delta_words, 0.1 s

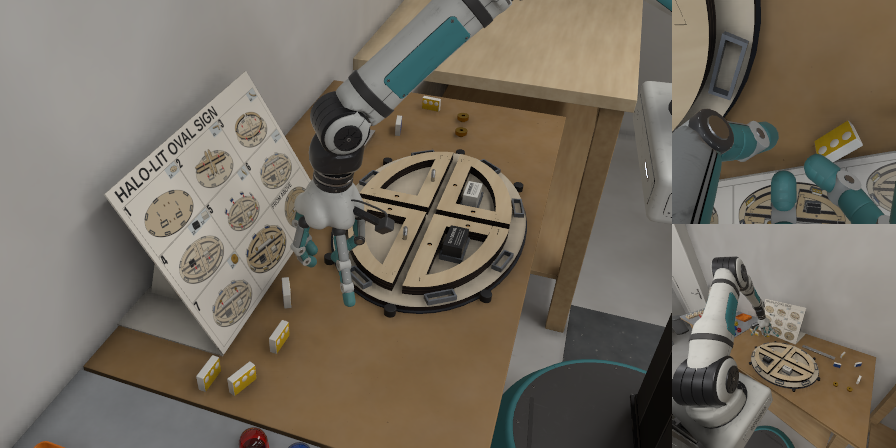R -24 707 857, -11 99 7, -99 -11 -4, 26, tips 0 -20 146, 112 -36 130, 13 18 146, -12 16 146, -108 -35 133. Base. Camera 786, 0 60 80, 100 1 0

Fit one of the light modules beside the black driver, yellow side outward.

R left 42 down 7 near 16 ccw 3 tipleft 2 close 1t500499501i502499499m500499501r500501500l498499498 B500500500
